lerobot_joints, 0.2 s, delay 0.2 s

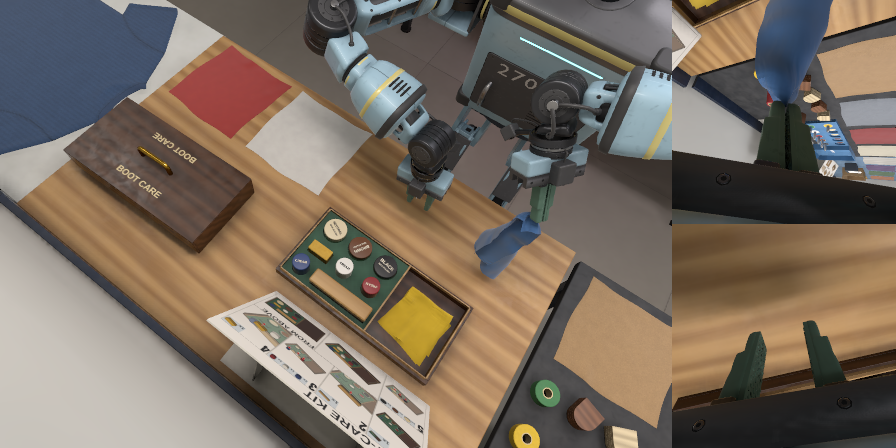R joints 111 33 -107 116 -94 67 -98, 401 -88 100, -1 14 -99, -1 99 14, 35. L joints 144 17 -107 115 97 -99 -39, 426 116 316, 37 44 -82, -77 64 -1, 2. Torso joints 466. Base. Camera 926 -31 969, -37 -19 -91, -56 82 6
{"right_j1.pos": 111.1, "right_j2.pos": 32.6, "right_j3.pos": -106.8, "right_j4.pos": 115.5, "right_j5.pos": -93.8, "right_j6.pos": 67.3, "right_j7.pos": -97.7, "right_grip.pos": 31, "left_j1.pos": 144.0, "left_j2.pos": 16.8, "left_j3.pos": -107.0, "left_j4.pos": 114.9, "left_j5.pos": 96.5, "left_j6.pos": -99.2, "left_j7.pos": -39.3, "left_grip.pos": 2, "t1.pos": 465.7, "forward.pos": 0.0, "left.pos": 0.0, "turn_left.pos": 0.0}

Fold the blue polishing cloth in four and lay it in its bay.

{"right_j1.pos": 111.2, "right_j2.pos": 32.6, "right_j3.pos": -106.8, "right_j4.pos": 115.5, "right_j5.pos": -93.8, "right_j6.pos": 67.3, "right_j7.pos": -97.6, "right_grip.pos": 31, "left_j1.pos": 144.0, "left_j2.pos": 16.8, "left_j3.pos": -107.0, "left_j4.pos": 114.9, "left_j5.pos": 96.5, "left_j6.pos": -99.2, "left_j7.pos": -39.3, "left_grip.pos": 4, "t1.pos": 465.7, "forward.pos": 0.0, "left.pos": 0.0, "turn_left.pos": 0.0}
